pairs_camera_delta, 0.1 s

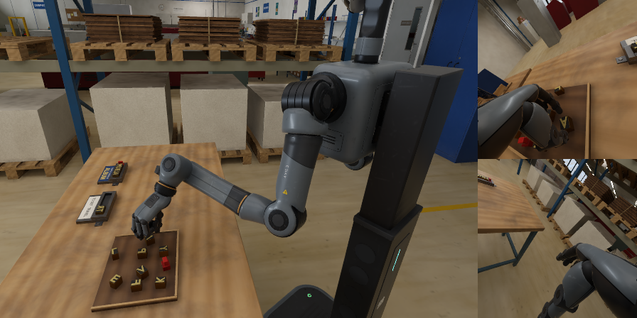R 285 -194 1297, -2 90 43, -65 -34 68, 96, tips 17 -13 122, 29 106 123, 6 107 125, -18 107 121. L -272 225 847, -2 90 44, 66 -32 68, 19, tips 17 -22 124, 26 -71 125, 6 -43 75, -13 -40 66. Base. Camera 1445, 2 -90 -43

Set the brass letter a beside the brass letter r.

R: position x=+0 y=+0 z=+0 thumb thumb_x=+0 thumb_y=+0 thumb_z=+0 | L: position x=-1 y=+9 z=+4 rotation rx=+0.1 ry=+0.0 rz=+0.1 grip=-1 thumb thumb_x=+0 thumb_y=-1 thumb_z=+0 index index_x=+0 index_y=+1 index_z=+0 middle middle_x=+0 middle_y=+0 middle_z=+0 ring ring_x=+0 ring_y=+0 ring_z=-1
